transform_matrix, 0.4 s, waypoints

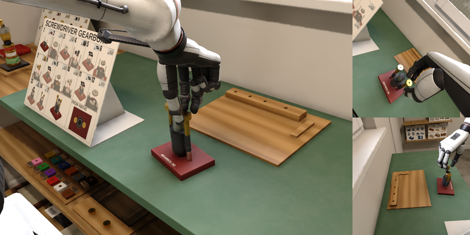R 505 -75 158, 0 0 -100, 94 35 0, 33, tips 21 39 177, 34 93 178, 9 94 178, -14 57 93, -30 55 85. Base. Camera -20 -633 566, 58 65 -49, 71 -70 -8
matrix: -0.351 0.936 0.002 0.505 0.936 0.351 -0.001 -0.075 -0.002 0.001 -1.000 0.158; gripper: 0.033; thumb: 0.021 0.039 0.177; index: 0.034 0.093 0.178; middle: 0.009 0.094 0.178; ring: -0.014 0.057 0.093; little: -0.030 0.055 0.085
base: 0.000 0.000 0.000

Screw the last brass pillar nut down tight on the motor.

matrix: -0.797 0.604 -0.001 0.507 0.604 0.797 0.017 -0.076 0.011 0.013 -1.000 0.156; gripper: 0.034; middle: 0.009 0.095 0.178; ring: -0.014 0.057 0.094
base: 0.001 0.000 0.001
